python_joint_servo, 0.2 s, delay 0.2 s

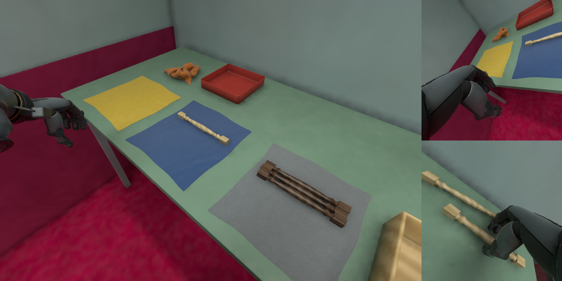R joints 39 101 -75 60 117 -29 9, 415 -831 21, 1 -1 -100, 74 -68 1, 37, tips 17 20 124, 26 74 125, 6 74 125, -15 74 121. L joints 23 135 -37 138 78 -25 58, 483 380 141, 4 0 -100, -100 -7 -4, 44, tips 17 -17 123, 26 -77 124, 6 -77 125, -15 -77 121. Torso joints 539. Base. Head 3 46. Camera 131 4 495, 70 3 -72, 5 -100 0
right.servo_j([0.674, 1.771, -1.315, 1.044, 2.036, -0.499, 0.154])
right.gripper.move(0.037)
right.move_thumb(0.017, 0.020, 0.124)
right.move_index(0.026, 0.074, 0.125)
right.move_middle(0.006, 0.074, 0.125)
right.move_ring(-0.015, 0.074, 0.121)
left.servo_j([0.408, 2.364, -0.653, 2.406, 1.366, -0.436, 1.007])
left.gripper.move(0.044)
left.move_thumb(0.017, -0.017, 0.123)
left.move_index(0.026, -0.077, 0.124)
left.move_middle(0.006, -0.077, 0.125)
left.move_ring(-0.015, -0.077, 0.121)
torso.move(0.539)
base.move(0.000, 0.000, 0.000)
head.move(0.050, 0.798)

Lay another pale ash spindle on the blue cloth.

right.servo_j([0.669, 1.762, -1.316, 1.037, 2.039, -0.494, 0.151])
right.gripper.move(0.038)
right.move_thumb(0.016, 0.020, 0.124)
right.move_index(0.026, 0.073, 0.125)
right.move_middle(0.006, 0.074, 0.124)
